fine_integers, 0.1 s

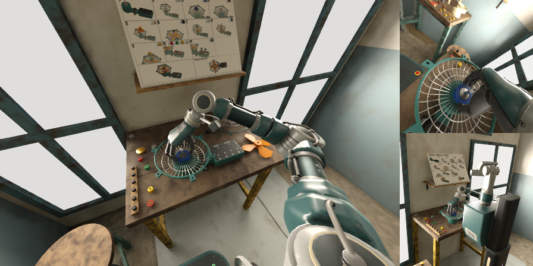R 411 -84 94, -1 -1 -100, -8 100 -1, 45, tips 14 17 124, 24 77 125, 6 77 125, -10 40 63, -21 39 57. Base. Head -21 43. Camera 70 -33 498, 71 -26 -66, -36 -93 -2
41089,-8385,9412,1287,-31321,156,4475,1411,1732,12433,2406,7695,12537,604,7719,12504,-957,3983,6321,-2124,3944,5671,0,0,0,-3637,7587

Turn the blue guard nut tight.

40956,-8137,9218,-6587,-30682,74,2975,1626,3336,12133,2302,6805,12392,605,6946,12304,-957,3990,6018,-2023,4044,5478,-1,-9,4,-3638,7587
